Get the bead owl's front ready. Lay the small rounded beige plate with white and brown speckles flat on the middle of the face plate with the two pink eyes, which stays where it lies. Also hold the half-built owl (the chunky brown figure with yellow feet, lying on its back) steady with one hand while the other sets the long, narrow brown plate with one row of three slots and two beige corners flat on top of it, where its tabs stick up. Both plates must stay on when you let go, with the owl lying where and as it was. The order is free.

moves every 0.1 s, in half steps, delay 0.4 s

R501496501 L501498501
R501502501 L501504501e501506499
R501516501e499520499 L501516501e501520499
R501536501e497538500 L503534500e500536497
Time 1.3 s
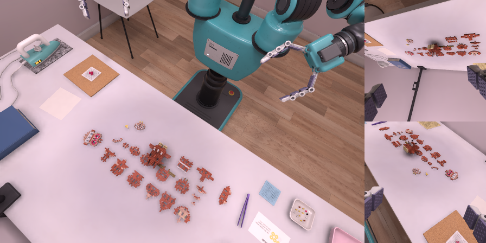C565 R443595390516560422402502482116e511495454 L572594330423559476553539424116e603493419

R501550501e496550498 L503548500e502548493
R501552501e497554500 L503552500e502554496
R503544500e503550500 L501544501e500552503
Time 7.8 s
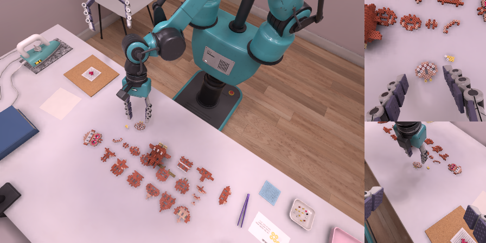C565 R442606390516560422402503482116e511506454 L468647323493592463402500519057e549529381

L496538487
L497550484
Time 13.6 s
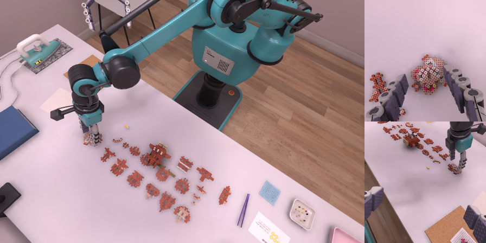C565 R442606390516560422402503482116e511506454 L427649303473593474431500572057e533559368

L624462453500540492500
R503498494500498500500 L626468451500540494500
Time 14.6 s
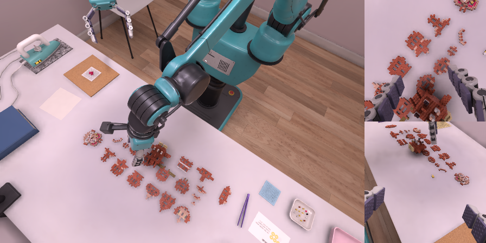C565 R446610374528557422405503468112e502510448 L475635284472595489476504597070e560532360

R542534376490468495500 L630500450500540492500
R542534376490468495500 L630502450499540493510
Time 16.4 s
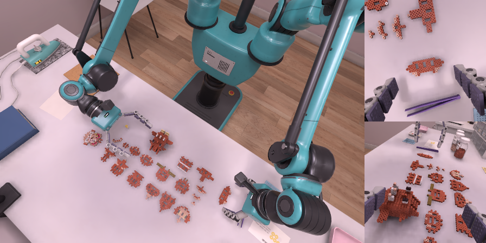C565 R474640295580537453449501414112e480563394 L553648252485598510556500583087e587540337

R501496501
hold
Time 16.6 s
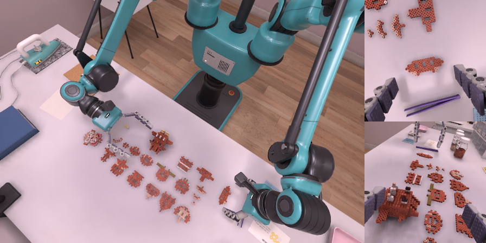C565 R474640295580537453449500414112e480563394 L553648252486598509556500583087e587540337

hold
R500492503 L497496503
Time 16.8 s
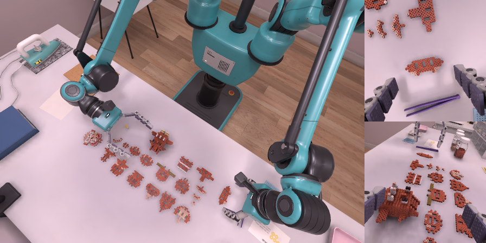C565 R474640295580538453449500414112e480563394 L553648252486599509556500583087e587540337

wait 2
L498496504
hold
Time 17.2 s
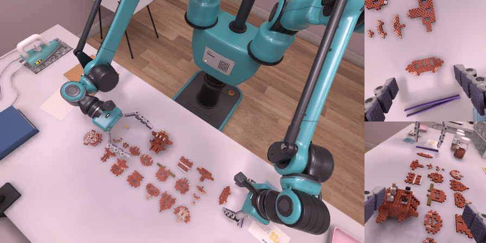C565 R474639295580538453449500414112e480563394 L553648252486599509556500583087e587540337

L500496503
R500496503
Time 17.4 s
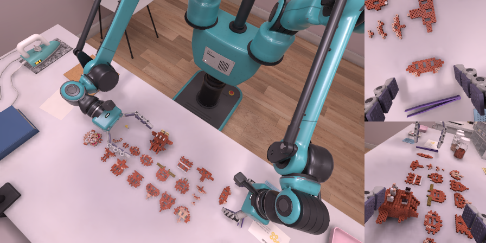C565 R474639295580538453449500414112e480563394 L553648252486599509556500583087e587540337

R502496514
R503494543500498500500
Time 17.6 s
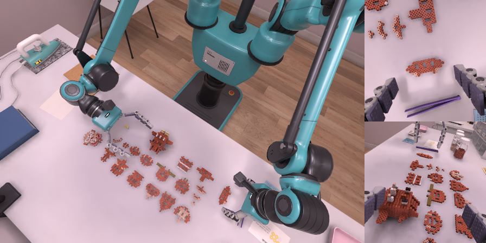C565 R474639295580538453449500414112e480563394 L553648252486599509556500583087e587540337

R506492567
R507494577500496500500
R507498564
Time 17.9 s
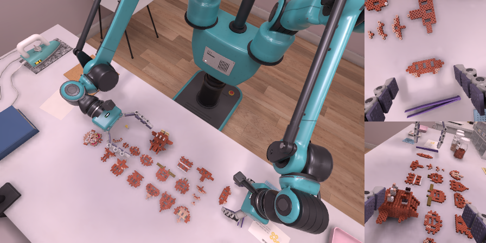C565 R474639295580538453449500414112e480562394 L553648252486599509556500583087e587540337

R505500538
hold
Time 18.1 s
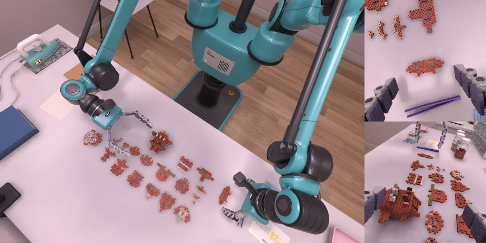C565 R474639300580538453449500414112e480559396 L553648252486598510556500583087e587540337

R500498506
hold
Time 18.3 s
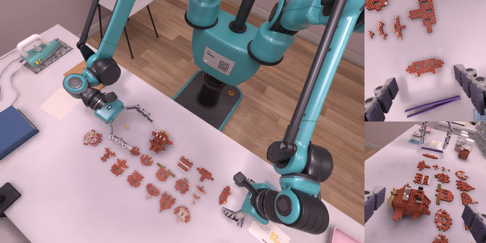C565 R475639305580538453450500414112e479556398 L553648252486598509556500583087e587540337

hold
hold
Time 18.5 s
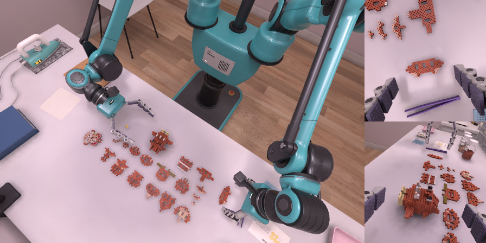C565 R475639308580538454450500413112e479555399 L553648252486599509556500583087e587540337

hold
hold
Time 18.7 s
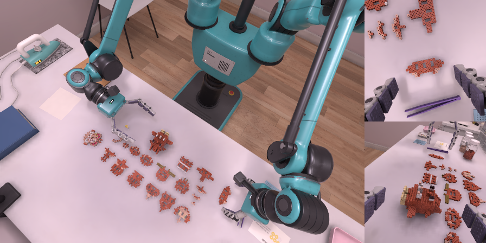C565 R475639308581538454451500413112e479555399 L553648252486599509556500583087e587540337

R499498501
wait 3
R513524496 L493516507
R523550490500500500494 L485536511
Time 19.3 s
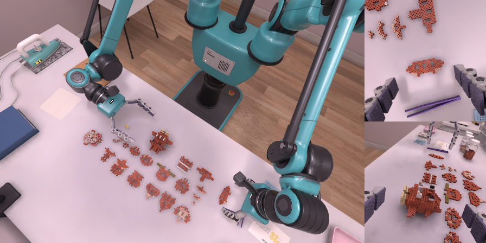C565 R475639308581538454451500413112e479556398 L553648252486599509556500583087e587540337

R533570483 L482546510
R536570481500500500490 L485544508
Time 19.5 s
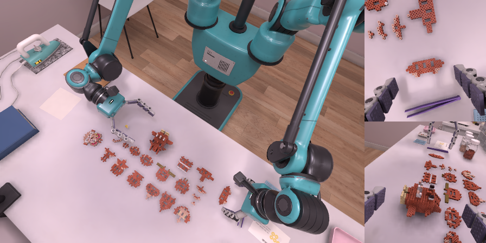C565 R475639308581538454451500413112e479556398 L553648252486599509556500583087e587540337

R535556482 L493532507
R532540485 L497524506
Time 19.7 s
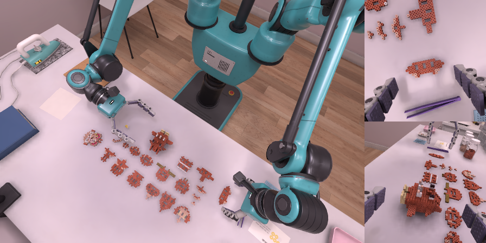C565 R477643307581538454451500413112e479558397 L552650253486599509556500583087e586541337

R526526487 L500516503
R523516490
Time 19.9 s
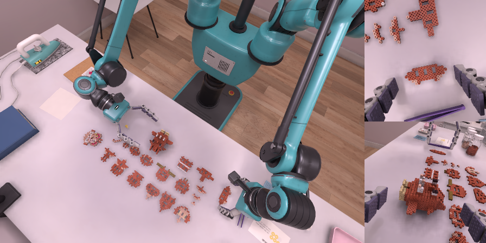C565 R479649305581537454451500413102e479562395 L550655253486599509556500583087e585543336

hold
R507502499
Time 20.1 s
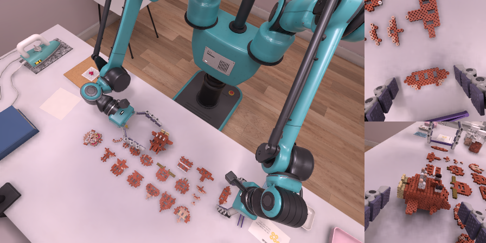C565 R482653304581537454451500413102e480565393 L550657253486599509556500583087e585544335

R501498501
R500496503500500500483 L499496501500500500480
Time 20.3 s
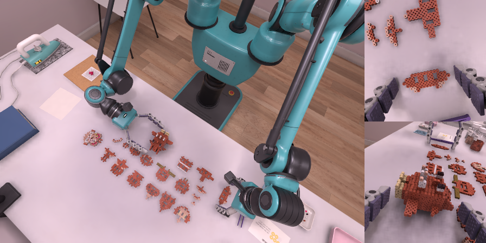C565 R485656302581537454451500413102e480567392 L550659253486599509556500583087e585545335

hold
hold
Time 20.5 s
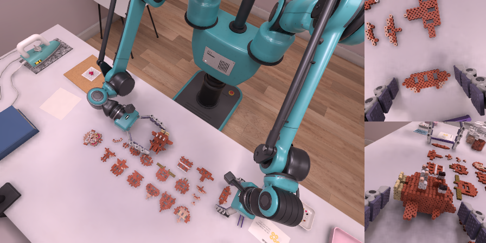C565 R485656302581538454451500413102e481567392 L550659253486599509556500583087e585545334

hold
L500494503
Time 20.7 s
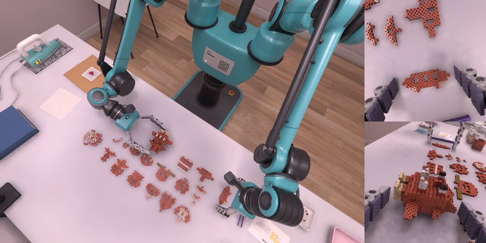C565 R485656302581538454451500413098e481567392 L550659253486598510556500583078e585545334

L500480503500500500492
L498460504
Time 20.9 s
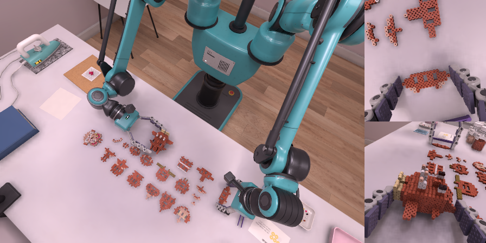C565 R485656302581538454451500413089e481567392 L550659253486598510556500583074e585545334

L489438512500496500500
L479428522500490500500
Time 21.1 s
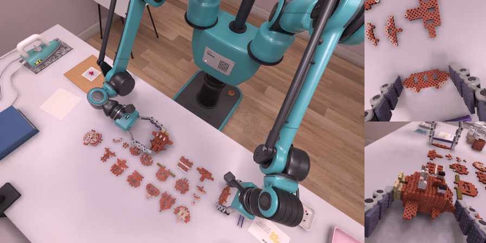C565 R485656302581538454451500413089e481567392 L550659253486598510556500583074e585545334

L467430529500476500500
L459440535500464500500
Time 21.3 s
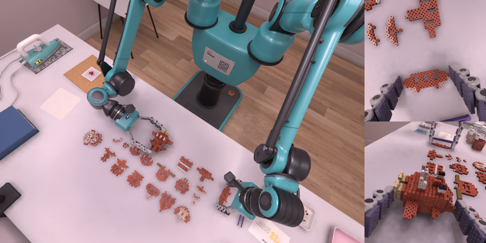C565 R485656302581538454451500413089e481567392 L550657253486598510556500583074e585544335

L454452539500456500500
L451460541500452500500
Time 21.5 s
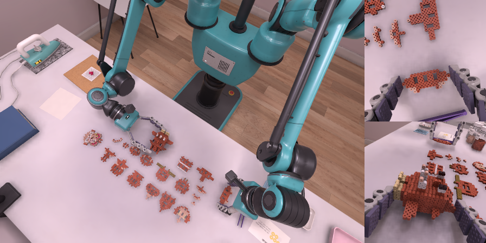C565 R485656302581538454451500413089e481567392 L548651255485598510554500584074e585541338

L450466543500452500500
L448470544500450500500
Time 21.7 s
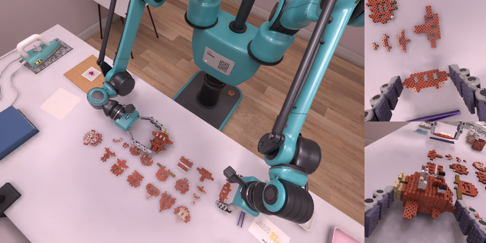C565 R485656302581538454451500413089e481567392 L545646257485599508546500589074e584536341

L447474545499450501500
L445476547499450501500
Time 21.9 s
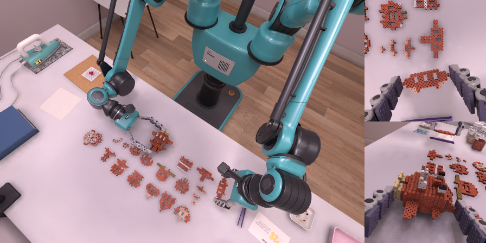C565 R485656302581538454451500413089e481567392 L541643260484599506534500594074e583533345

L445480547500452503500
L445480547501452501500
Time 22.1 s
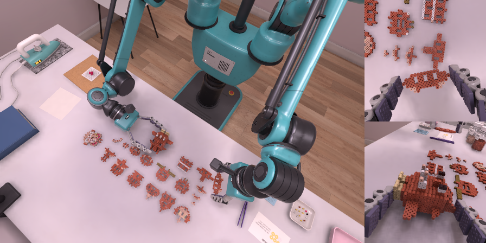C565 R485656302581538454451500413089e481567392 L537640264484599504520500598074e582530348

L445484547501452501500
L444486548500450500500
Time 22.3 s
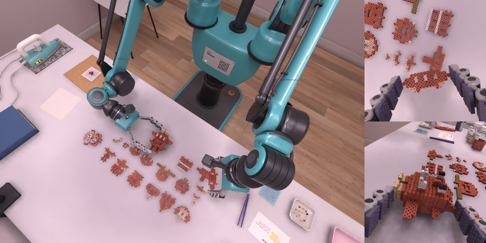C565 R485656302581538454451500413089e481567392 L531638269483599500502500600074e581527352

L444488548500450500500
L445488547500450500500
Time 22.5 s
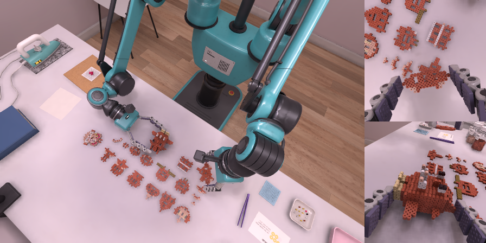C565 R485656302581538454451500413089e481567392 L528637271483598498491500600074e580525355

L445488547501452501500
L445490547501452501500
